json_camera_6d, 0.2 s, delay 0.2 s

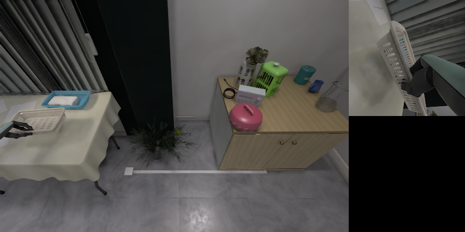R -797 89 861, 57 25 78, -22 -87 45, 0, tips 15 38 124, 21 49 125, 5 50 123, -11 48 122, -28 48 109. Base. Camera 895, -3 -67 -74
{"arm": {"position": [-0.797, 0.089, 0.861], "rotation": [-0.788, 0.429, 0.441, -0.222, -0.867, 0.446], "gripper": 0.000, "thumb": [0.015, 0.038, 0.124], "index": [0.021, 0.049, 0.125], "middle": [0.005, 0.050, 0.123], "ring": [-0.011, 0.048, 0.122], "little": [-0.028, 0.048, 0.109]}, "base": [0.000, 0.000, 0.000]}

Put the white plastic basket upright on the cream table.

{"arm": {"position": [-0.781, 0.109, 0.878], "rotation": [-0.789, 0.419, 0.450, -0.206, -0.870, 0.448], "gripper": 0.000, "thumb": [0.018, 0.064, 0.112], "index": [0.019, 0.030, 0.115], "middle": [0.005, 0.045, 0.121], "ring": [-0.010, 0.042, 0.119], "little": [-0.028, 0.049, 0.109]}, "base": [0.000, 0.000, 0.000]}
